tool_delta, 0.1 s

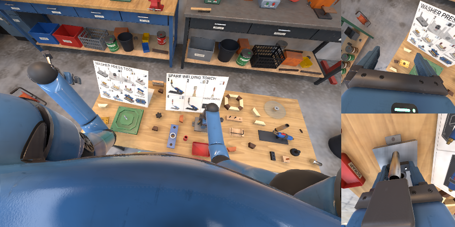R 241 876 344, 0 100 0, 16 0 99, 58. L -516 496 420, -40 77 50, 92 32 24, 94. Base. Camera 923, 0 90 44, 100 0 0

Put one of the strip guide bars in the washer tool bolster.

R500500504500500500490 L500500500 B500500500
